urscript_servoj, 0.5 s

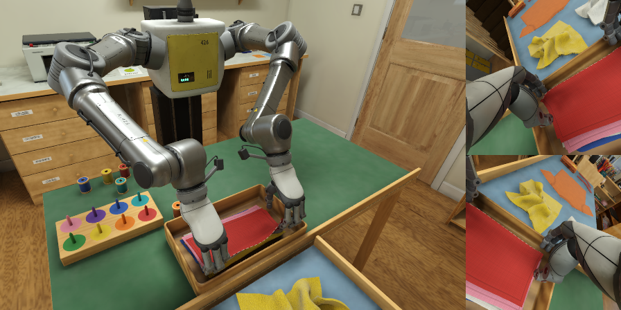R joints 85 53 -101 60 -82 43 -154, 776 -289 834, -17 0 -99, 99 0 -17, 51, tips 13 18 134, 25 84 135, 7 84 135, -11 84 131. L joints 102 12 -117 65 89 -46 81, 769 -79 835, -17 0 -99, -99 -1 17, 50, tips 13 -18 134, 25 -84 135, 7 -83 135, -11 -84 131. Torso joints 646. Base. Camera 1131 -471 1360, -70 47 -55, 54 84 4
servoj([1.4784, 0.9304, -1.7655, 1.0481, -1.4332, 0.7555, -2.6929]) # right
rq_move(131) # right
set_thumb([0.013, 0.018, 0.134]) # right
set_index([0.025, 0.084, 0.135]) # right
set_middle([0.007, 0.084, 0.135]) # right
set_ring([-0.011, 0.084, 0.131]) # right
servoj([1.7804, 0.2144, -2.0491, 1.1407, 1.5609, -0.7949, 1.4191]) # left
rq_move(133) # left
set_thumb([0.013, -0.018, 0.134]) # left
set_index([0.025, -0.084, 0.135]) # left
set_middle([0.007, -0.083, 0.135]) # left
set_ring([-0.011, -0.084, 0.131]) # left
set_torso([0.646])
set_base([0.000, 0.000, 0.0000])

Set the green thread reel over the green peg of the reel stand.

servoj([1.5108, 0.9575, -1.7728, 1.0944, -1.4881, 0.7164, -2.6334]) # right
set_thumb([0.013, 0.017, 0.134]) # right
set_middle([0.007, 0.084, 0.136]) # right
set_ring([-0.011, 0.085, 0.131]) # right
servoj([1.8162, 0.2355, -2.0718, 1.1897, 1.4834, -0.7735, 1.5047]) # left
set_middle([0.007, -0.084, 0.135]) # left
set_ring([-0.011, -0.085, 0.132]) # left
set_base([0.000, 0.000, -0.0002])
